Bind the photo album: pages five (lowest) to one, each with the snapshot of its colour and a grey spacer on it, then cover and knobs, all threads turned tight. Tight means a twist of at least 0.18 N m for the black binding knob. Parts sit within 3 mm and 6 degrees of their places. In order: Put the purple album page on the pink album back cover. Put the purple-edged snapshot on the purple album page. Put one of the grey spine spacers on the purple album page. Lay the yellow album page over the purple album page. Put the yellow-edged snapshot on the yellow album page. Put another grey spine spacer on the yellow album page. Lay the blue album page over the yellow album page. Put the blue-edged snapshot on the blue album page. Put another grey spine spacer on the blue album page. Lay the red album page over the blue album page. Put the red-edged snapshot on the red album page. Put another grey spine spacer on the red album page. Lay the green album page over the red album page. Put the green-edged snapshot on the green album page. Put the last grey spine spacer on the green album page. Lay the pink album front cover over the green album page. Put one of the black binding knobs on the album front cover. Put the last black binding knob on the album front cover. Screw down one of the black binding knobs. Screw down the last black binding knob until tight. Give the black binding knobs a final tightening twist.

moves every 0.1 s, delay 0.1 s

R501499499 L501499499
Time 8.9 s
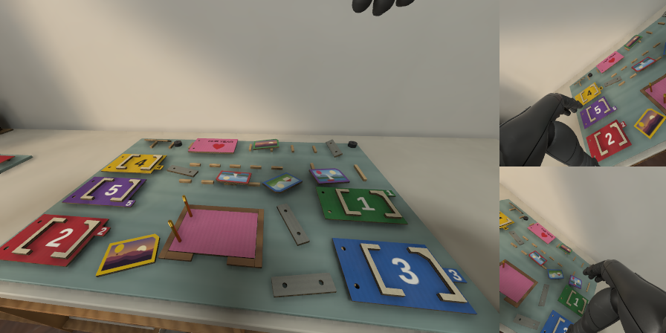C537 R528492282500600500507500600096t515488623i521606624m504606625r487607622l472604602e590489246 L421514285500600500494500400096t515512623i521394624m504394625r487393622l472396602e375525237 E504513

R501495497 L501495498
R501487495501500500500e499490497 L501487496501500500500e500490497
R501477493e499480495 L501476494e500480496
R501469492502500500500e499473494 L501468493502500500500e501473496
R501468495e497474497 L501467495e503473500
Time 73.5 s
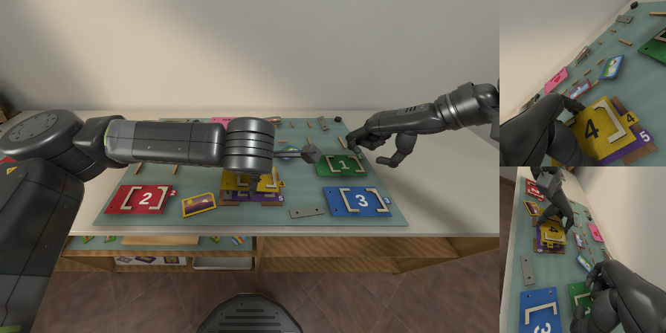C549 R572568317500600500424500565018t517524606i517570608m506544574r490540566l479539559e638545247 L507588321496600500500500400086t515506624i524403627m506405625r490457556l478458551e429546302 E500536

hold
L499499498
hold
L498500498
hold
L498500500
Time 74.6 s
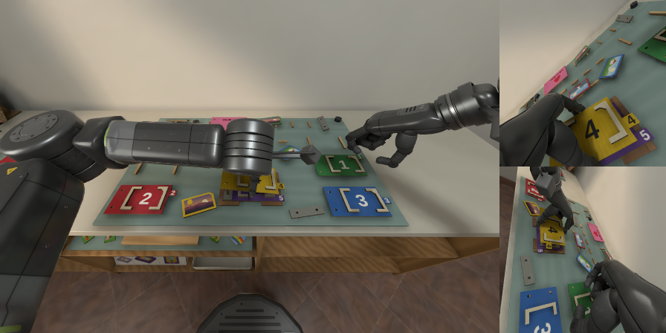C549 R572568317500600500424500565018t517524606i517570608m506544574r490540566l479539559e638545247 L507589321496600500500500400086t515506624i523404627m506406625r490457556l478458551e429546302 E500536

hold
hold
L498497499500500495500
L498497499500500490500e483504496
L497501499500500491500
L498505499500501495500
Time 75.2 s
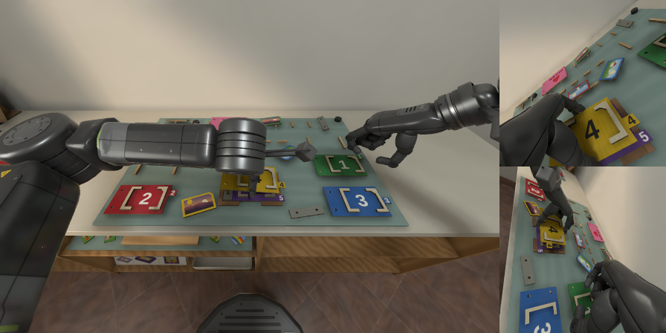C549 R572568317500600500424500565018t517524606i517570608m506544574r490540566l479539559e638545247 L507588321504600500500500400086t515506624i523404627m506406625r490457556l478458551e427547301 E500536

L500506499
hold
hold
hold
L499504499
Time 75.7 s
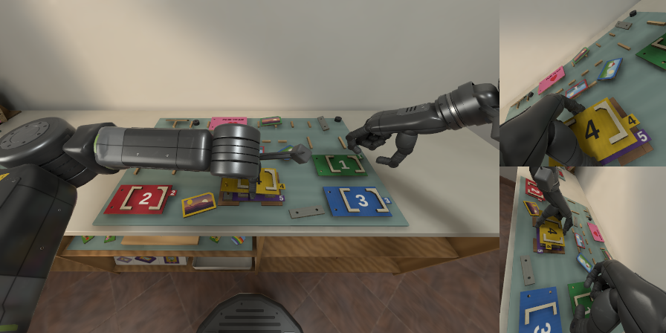C549 R572568317500600500424500565018t517524606i517570608m506544574r490540566l479539559e638545247 L507590321506600500499500400086t515506624i523404627m507406625r490457556l478458551e424548301 E500536

L499509499
L499514499
L499514499
L499512499
L499508499t501489502m500507500
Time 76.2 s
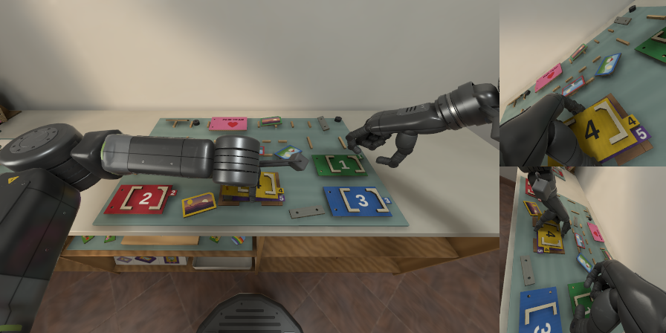C549 R572568317500600500424500565018t517524606i517570608m506544574r490540566l479539559e638545247 L507596321506600500499500400086t515506624i523404627m507406625r490457556l478458551e424552301 E500536

Lt500496501i500499500m500502500
Lt499500500m500499500
Lt500501500i500499500m500499500
Lt500501500i500499500m500498500
Lt500502500m500498500
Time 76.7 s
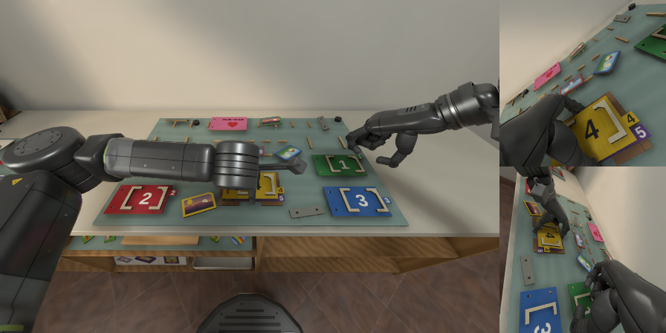C549 R572568317500600500424500565018t517524606i517570608m506544574r490540566l479539559e638545247 L507597321506600500499500400090t515509624i523403627m507404625r490457556l478458551e424553301 E500536

Lm500497500
Lm500498500
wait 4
Li500498500m500499500r500500501l500500501
Li500495499m500495500r500502504l500501501
Li500494498r500501503l501502505
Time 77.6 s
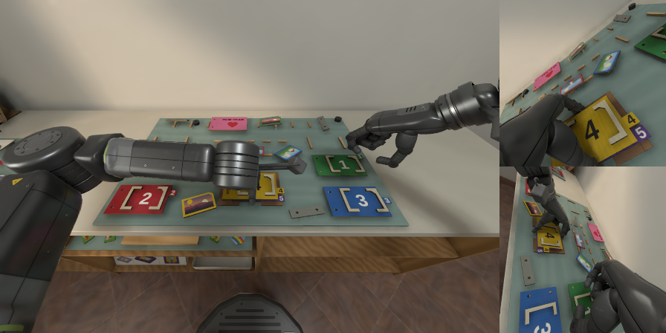C549 R572568317500600500424500565018t517524606i517570608m506544574r490540566l479539559e638545247 L507597321506600500499500400094t515510624i523402627m507401625r490458557l478458551e424553301 E500536

Lr500503504l501503505
Lr500501506l501501505
Ll500500504
L499497499
L499492499r500500502
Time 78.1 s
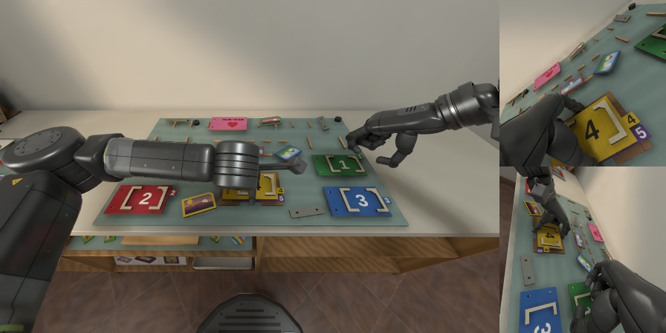C549 R572568317500600500424500565018t517524606i517570608m506544574r490540566l479539559e638545247 L507597321506600500499500400096t515510624i523400626m507397625r490460565l478461558e424553301 E500536

L499485499r500500501l501500501
L498478499500499500500
L493471497500498500500
L485466494500496501500e493480497
L479466491500495501500e488477494
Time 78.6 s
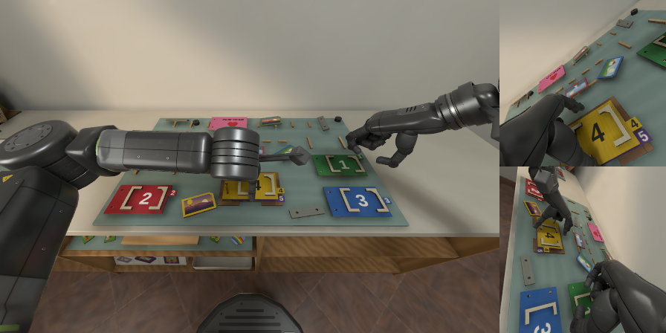C549 R572568317500600500424500565018t517524606i517570608m506544574r490540566l479539559e638545247 L505588320506600500501500400096t515510624i523400626m507397625r490460566l479461559e423547300 E500536

L477469491500494501500e487471492
L480475492500495501500e487470491
L485482494500496501500e490474492
L490488496e494481493
L495494497
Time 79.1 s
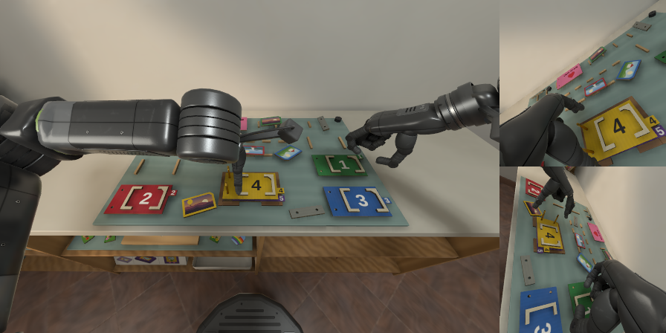C549 R572568318500600500424500565018t517524606i517570608m506544574r490540566l479539559e638545247 L497576317504600501509500400096t515510624i523400626m507397625r490460566l479461559e418535297 E500536

hold
hold
hold
hold
Li499496499m499506500
Lt500501500i496495499m498531494
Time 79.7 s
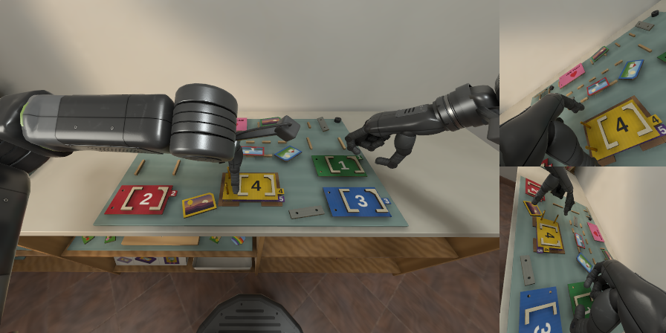C549 R572569318500600500424500565018t517524606i517570608m506544574r490540566l479539559e638546247 L496576317504600500509500400096t515510624i523400626m507397625r490460566l479461559e417535296 E500536

Lt501502500i494495498m499553472
Li494497498m500548455
Lm503524463
Lt500501500m501507482
Lm500502493
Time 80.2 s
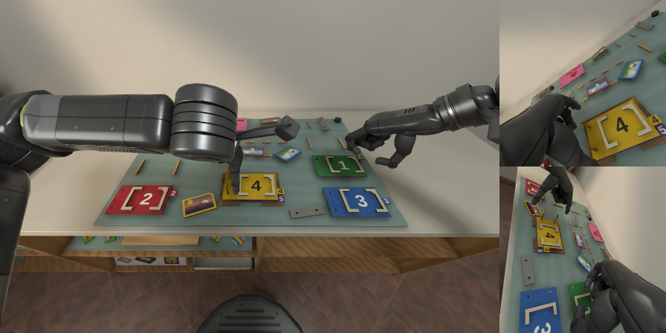C549 R572569318500600500424500565018t517524606i517570608m506544574r490540566l479539559e638546247 L496576317504600500509500400071t516512623i516395623m506456581r490460566l479461559e417535296 E500536

Lm500500495
hold
hold
L496500498500499500500t500498501i500506502
L491501496500498500500t499493501i499514502
L485502494500496501500t499488501i499518496
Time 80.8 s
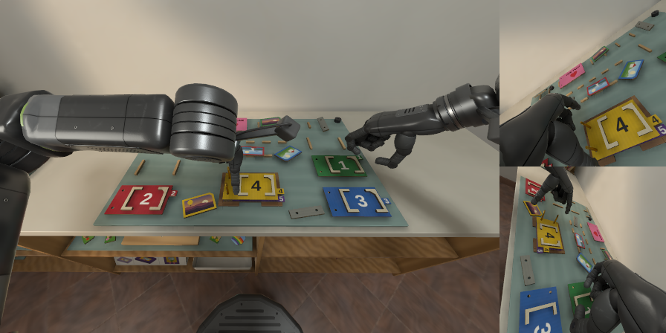C549 R572569318500600500424500565018t517524606i517570608m506544574r490540566l479539559e638546247 L495576317504600500510500400069t515511623i516398625m506456575r490460566l479461559e416535296 E500536

L481504493500495501500t500487501i500513493e488494493
L477506491500494501500i500506492e485490490
L473509489500493501500i500504492e482494489
L471516488499492501500t500499497i500504494e481502490
L470523488499492502500t500495493i500502496e481511492
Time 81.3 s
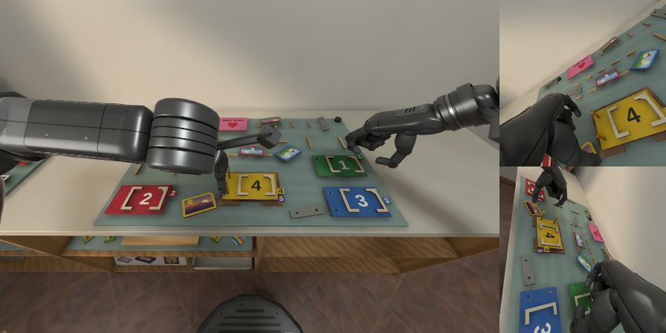C549 R572568318500600500424500565018t517524606i517570608m506544574r490540566l479539559e638546247 L485579313502600501519500402045t515497625i515418614m506456575r490460566l479461559e409533292 E500536

L472525489499493501500t500495492e484514492
L475523490500494501500t500496493
L479519492500495501500t500496492
L483515493500496501500t500497500i500502500m500500499
L487511494500497501500t500495501i501506499m500500497r500500498l500500498
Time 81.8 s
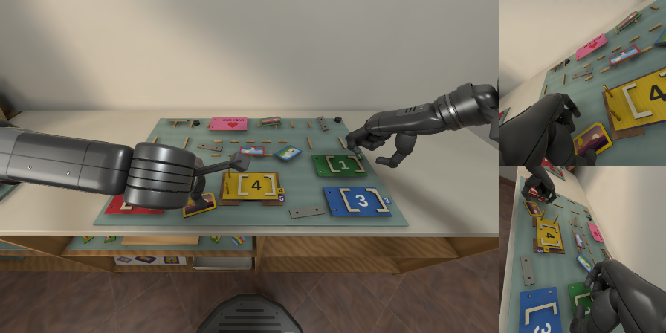C549 R572568318500600500424500565018t517524606i517570608m506544574r490540566l479539559e638546247 L474590309501600500529500404036t516489614i515419612m506456575r490460566l479461559e401539288 E500536

L491508496500497501500t500499498i500500501m500501500r500500501l500501500
L495504498t500501496i500498500r500500501l500500501
Ll500500501
Lt500501498
Li500499500
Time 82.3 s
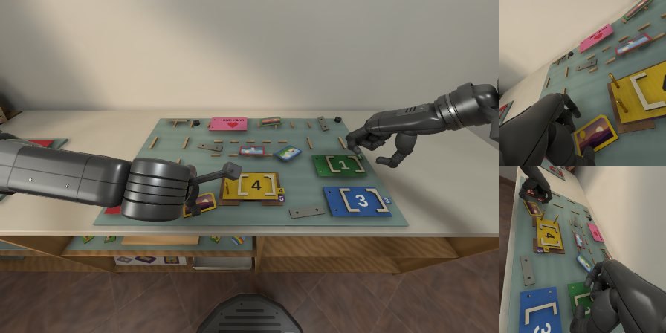C549 R572568318500600500424500565018t517524606i517570608m506544574r490540566l479539559e638546247 L471593308500600500533500405035t515488611i515419612m506457574r490460566l479461560e400540288 E500536

hold
L500503499
L499509499
L499516499
L499519499
L499518499
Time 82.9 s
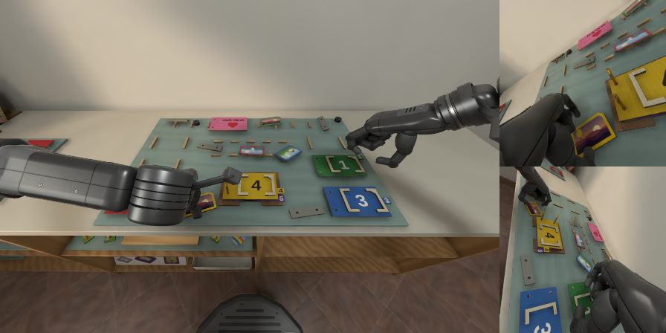C549 R572568318500600500424500565018t517524606i517570608m506544574r490540566l479539559e638546247 L471598308500600500533500405035t516488611i515419612m506457574r490460566l479461560e400543288 E500536

L499514498
L499508499
L500504499
hold
hold
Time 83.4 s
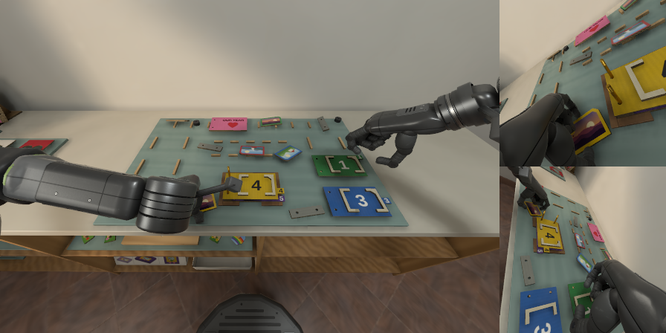C549 R572568318500600500424500565018t517524606i517570608m506544574r490540566l479539559e638546247 L471602308500600500533500405035t515488610i515419611m506457574r490460566l479461560e400546289 E500536

Lt501495496i501505496
L499501499
Li501505497
Lt499500501i500502500r500500499
Lt499498501i500504500m500500497r500500497l500500497
Lt499498501l501500497
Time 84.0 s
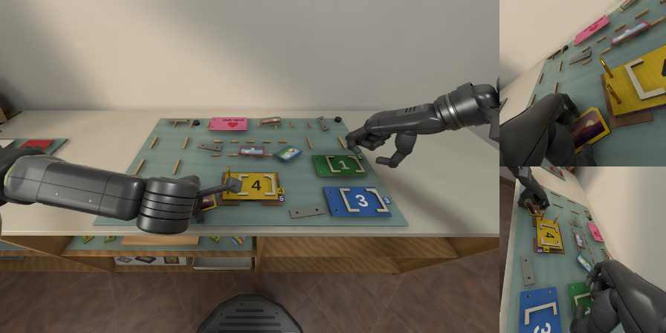C549 R572568318500600500424500565018t517524606i517570608m506544574r490540566l479539559e638546247 L471603307500600500533500405030t516484608i516421608m506457574r490460566l479461559e400546289 E500536

Lt500497500i501504499m500500497r500500497
Lm500500497r500500497l501499498
Lm500500497r500500497l500500498
Lm501500497r500500497l500500498
Lm501500497r500499497l500500498
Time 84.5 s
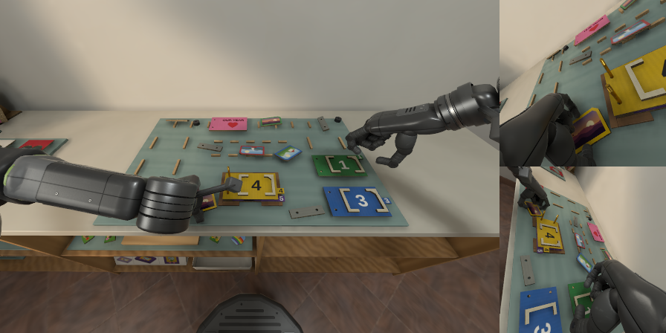C549 R572568318500600500424500565018t517524606i517570608m506544574r490540566l479539559e638546247 L470603307500600500533500405030t516484608i516422608m506457569r490460561l479460555e400546289 E500536

L499499499
L499496499m500499498l500499498
L499492499e499492499
L500487500m500499498r500499499l500499499
L501484500
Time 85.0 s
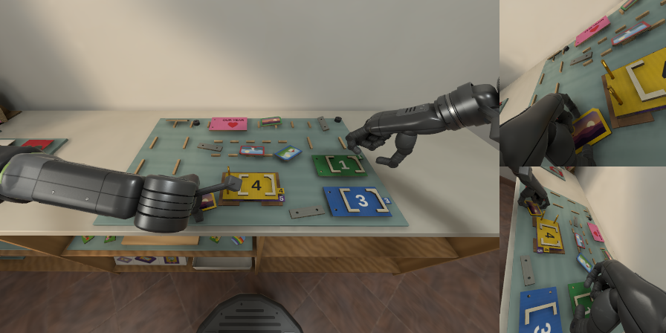C549 R572568318500600500424500565018t517524606i517570608m506544574r490540566l479539559e638546247 L470601307500600500532500405030t516484608i516422608m507456565r490459558l478459552e400545288 E500536

L504477501500501500500
L508469502500503500500e504479500
L516460504501505500500e511465501
L524458507502506500500e518463504
L537469511503509500500e529474512
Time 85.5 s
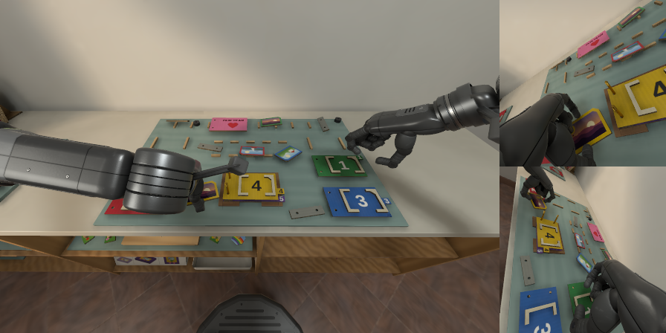C549 R572569318500600500424500565018t517524606i517570608m506544574r490540566l479539559e638546247 L475588309500600501528501404031t516484608i516422608m507456564r490458558l478459552e403536289 E500536

L548484515503512499500e537489518
L555494517504514499500e541494520
L554498517504514499500
L549505515504513499500
L543513514503511499500
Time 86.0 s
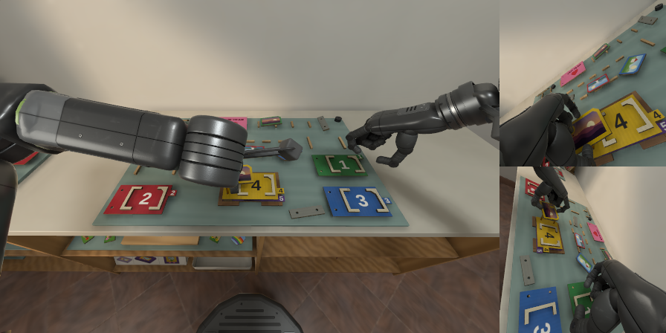C549 R572568317500600500424500565018t517524606i517570608m506544574r490540566l479539559e638545247 L501582317501600506507506400031t516484608i516422608m507456564r490458558l478459552e423529297 E500536

L530523510502508499500
L517528506502505499500
L506526502e507514505
L502518500
L500509499
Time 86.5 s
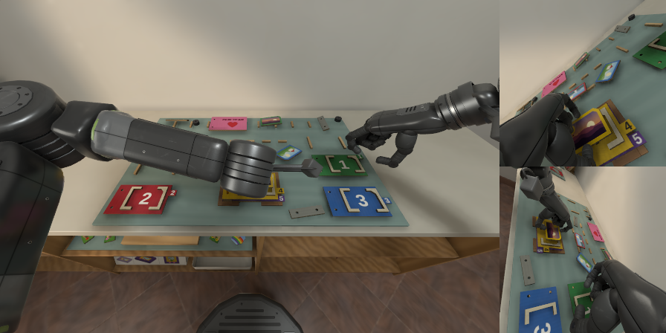C549 R572568317500600500424500565018t517524606i517570608m506544574r490540566l479539559e638545247 L510592320502600509499509400031t516484608i516422608m507456564r490458558l478459552e430535300 E500536

hold
hold
hold
L498501499499500497500
L498504499498500495500
L498505499t501496499i500503499r499499499
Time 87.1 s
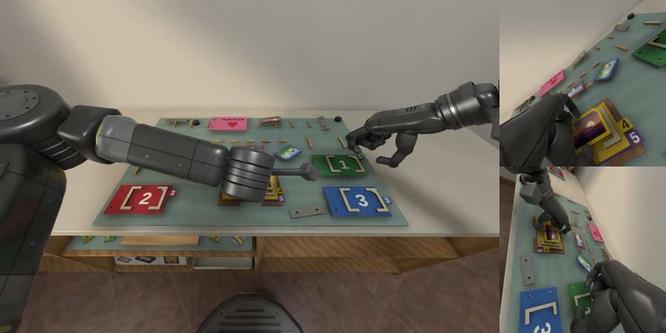C549 R572568317500600500424500565018t517524606i517570608m506544574r490540566l479539559e638545247 L510594320504600508499508400031t516484608i516422608m507456564r490458558l478459552e430536301 E500536

L498505499
L498503498
L498502497
L498501497499500500500
L498501498
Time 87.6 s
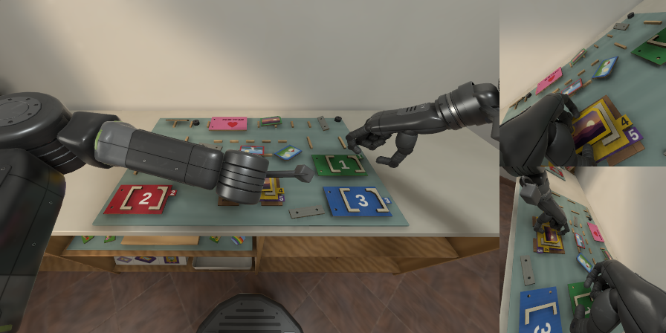C549 R572568317500600500424500565018t517524606i517570608m506544574r490540566l479539559e638545247 L509596320506600507499507400030t516484608i516421608m507456564r489458557l478459552e428539301 E500536

L499502499496500501500
L499503500494500502500
L500502501494500502500
L500501501496500501500
hold
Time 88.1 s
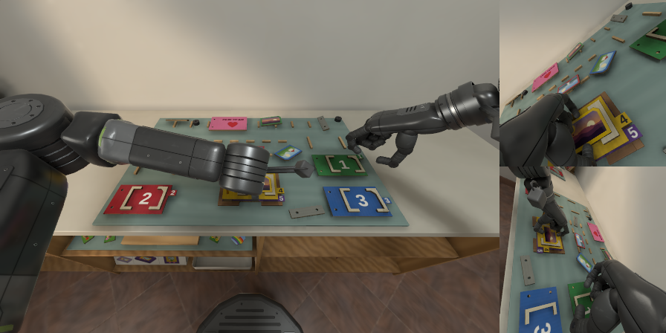C549 R572568317500600500424500565018t517524606i517570608m506544574r490540566l479539559e638545247 L509598320504600500499500400030t517484608i516421608m507456564r489458557l478459552e428539301 E500536

L500499499499500500500
L499499499
hold
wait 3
Lt499498500i500502500
L499498499t500499500i500501500
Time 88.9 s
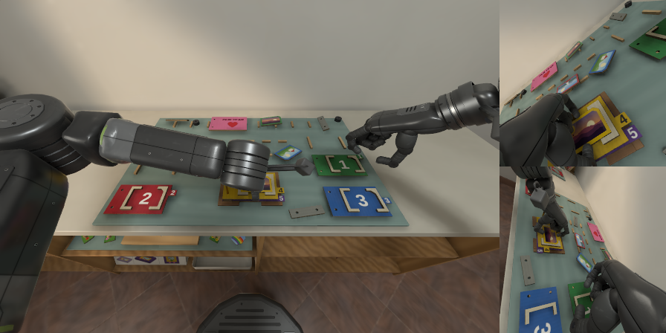C549 R572568317500600500424500565018t517524606i517570608m506544574r490540566l479539559e638545247 L509598320504600498499498400030t517484608i516421608m507456564r489458557l478459552e428539301 E500536

Lt500501501i500499501
L499497499t500502503i500498503
L500496500t499503504i499496506m500500501r500500501l500500501
L500495500t499506508i499495509m500501505r500500503l500501504
Lt499505506m500501507r500500504l500501503
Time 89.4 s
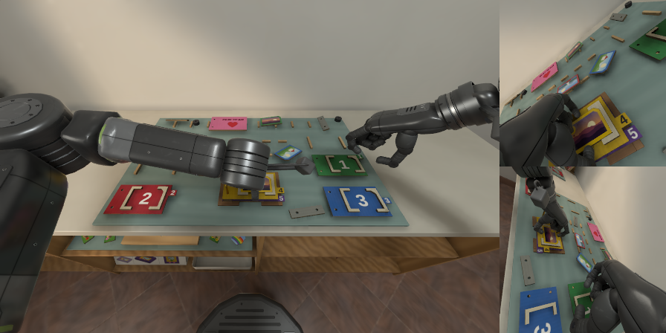C549 R572568317500600500424500565018t517524606i517570608m506544574r490540566l479539559e638545247 L509597320504600498499498400036t516488613i515417615m507456566r490458559l478459553e428539301 E500536

Li500497503m499500506r500500504l500500503
Lm499500505r500500502l500500502
Li501498501r500500502
Lm500500502r500500502l501500502
Lt500501500
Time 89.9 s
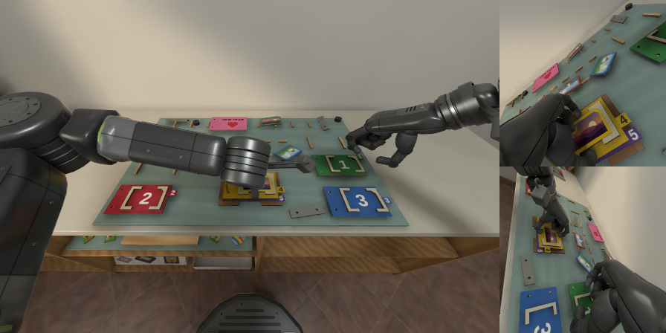C549 R572568318500600500424500565018t517524606i517570608m506544574r490540566l479539559e638545247 L510596320504600499499499400040t515491617i515415618m506457574r490458563l478460558e428538301 E500536

L499498498
L499493498r500501501l500501501
L496485501t500495492i500505491r500502502l501501501e496490497
L491478507500501500500t501489489i501512489e491485494
L483473515500503500500t501489491i501511491e481486491
L473473524500504501500t501490496i501510497
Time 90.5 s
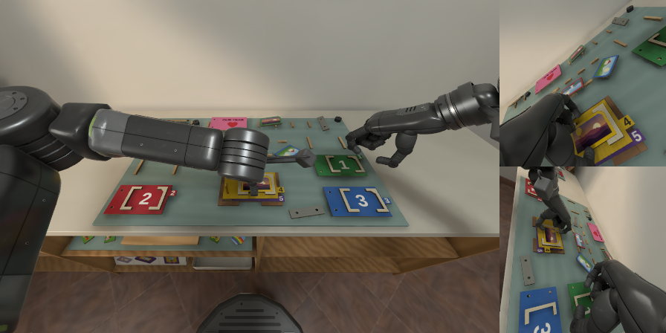C549 R572568318500600500424500565018t517524606i517570608m506544574r490540566l479539559e638546247 L508591322504600498498498400028t516483608i516424609m506456574r490460566l479461559e424534299 E500536

L465474532500505501500t500498499i500501499
L461477536501505501500t500497499i500502499m500500499r500500499l500500499
L459484538501506500500t501500500i500502500m500500501r501500500l500500501
L458496539501506501500t501499500r500500501l500500501
L457508539501506501500i500501500m500500501r500500501e473512487
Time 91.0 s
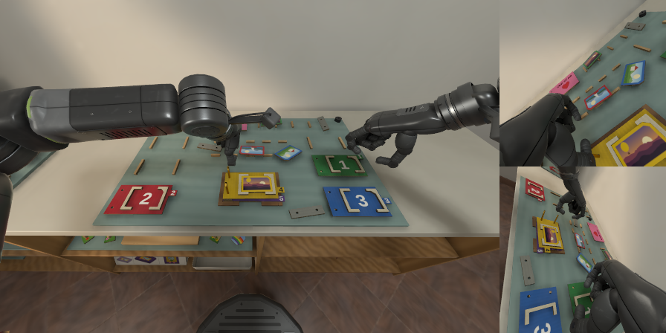C549 R572568318500600500424500565018t517524606i517570608m506544574r490540566l479539559e638546247 L491580338503600498489499401019t517477606i517430607m506457574r490460566l479461559e409535292 E500536

L458516539501506501500t500496499i501504499m500500498r500500499l500500498e478513489
L459519538501505501500t499500500i500501500m500500499r500500499l500500499
L459520538501505501500t500497499i500503499m500500499r500500499
L462518535501505501500t500500501i499498501m500500501r500500501l500500501
L465516531501505500500
